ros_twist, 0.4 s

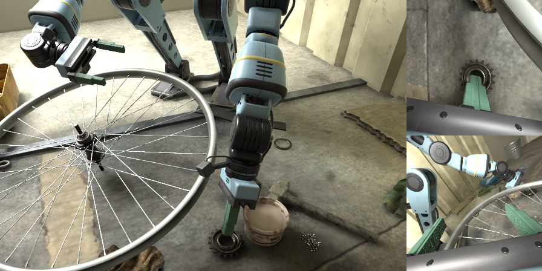R 378 -93 257, -11 99 -7, 94 8 -32, 110. L 593 303 43, 45 -3 -89, -77 -52 -37, 0. Camera 1023 417 619, -74 -29 -60, -37 93 0

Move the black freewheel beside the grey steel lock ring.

right_twist: {linear: {x: 0.000, y: 0.000, z: 0.000}, angular: {x: 0.00, y: 0.00, z: 0.00}}
right_gripper: {position: 0.110}
left_twist: {linear: {x: -0.002, y: -0.002, z: -0.028}, angular: {x: -0.01, y: 0.04, z: 0.00}}
left_gripper: {position: 0.000}
